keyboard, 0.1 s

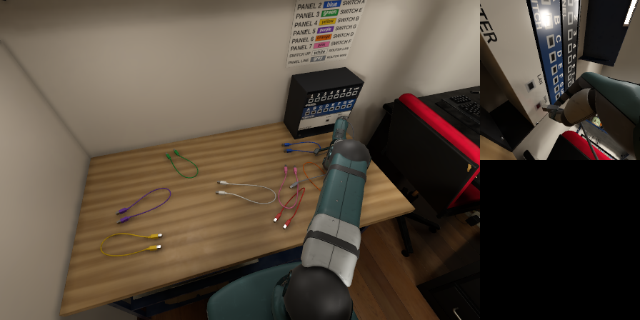R 472 657 812, 52 26 81, -4 -94 33, 2, tips 16 34 124, 16 56 126, 7 45 64. Base. Head -15 49. Camera 1562, 0 75 66, 100 0 0

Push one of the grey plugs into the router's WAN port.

> x2
